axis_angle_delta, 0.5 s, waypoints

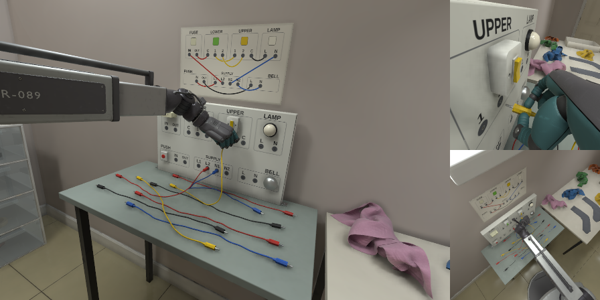R 789 52 982, 53 9 -85, 30 -95 9, 0, tips 18 36 104, 19 59 104, 7 33 72, -8 29 65, -17 31 57. Base. Camera 239 -446 1191, 70 65 -29, 70 -71 8

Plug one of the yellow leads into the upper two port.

position: 0.6 0.0 0.2; rotation: -0.04 -0.03 -1.00 2.3; gripper: 0.0; thumb: 0.1 0.4 -0.2; index: 0.1 -0.5 -0.3; middle: 0.0 0.0 0.1; ring: 0.0 0.1 -0.1; little: 0.1 0.0 0.2
base: 0.0 0.0 0.0
